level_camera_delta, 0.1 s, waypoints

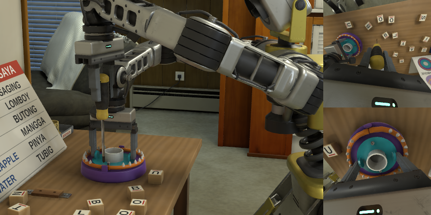R -124 471 1343, 0 100 0, -98 0 20, 98. L -128 263 1139, 3 100 -2, -56 0 -83, 31. Base. Camera 522, 0 25 97, 100 -1 0

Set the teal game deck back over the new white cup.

R500499500500498500512 L500500500500500500490 B500500500
